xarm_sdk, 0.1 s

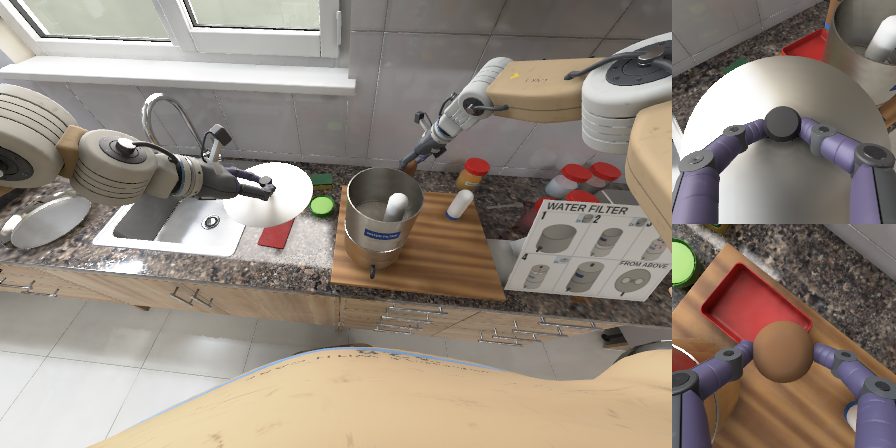R 614 -305 246, 36 16 -92, 39 -92 0, 42, tips 0 -30 145, 0 29 146. L 447 100 371, 51 -54 -67, -72 -69 0, 20, tips 0 17 145, 0 -19 145. Base. Head -7 54. Camera 90 -9 708, 57 -7 -82, -12 -99 0
right.set_servo_cartesian([614.3, -304.8, 246.2, -179.7, -23.4, 22.9])
right.set_gripper_position(286)
right.move_thumb(0.0, -30.3, 145.3)
right.move_index(0.0, 28.7, 145.8)
left.set_servo_cartesian([447.3, 100.1, 370.6, -179.7, -48.0, -46.5])
left.set_gripper_position(132)
left.move_thumb(0.0, 17.5, 144.9)
left.move_index(0.0, -18.8, 145.2)
base.move(0.0, 0.0, 0.0)
head.move(-6.8, 54.3)

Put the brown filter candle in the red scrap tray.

right.set_servo_cartesian([625.8, -286.6, 216.3, -179.9, -23.8, 20.0])
right.set_gripper_position(187)
right.move_thumb(0.0, 1.9, 132.5)
right.move_index(0.0, -17.1, 122.9)
left.set_servo_cartesian([447.4, 100.7, 370.8, -179.7, -48.0, -46.5])
left.set_gripper_position(34)
left.move_thumb(0.0, -9.7, 130.9)
left.move_index(0.0, 23.1, 119.2)
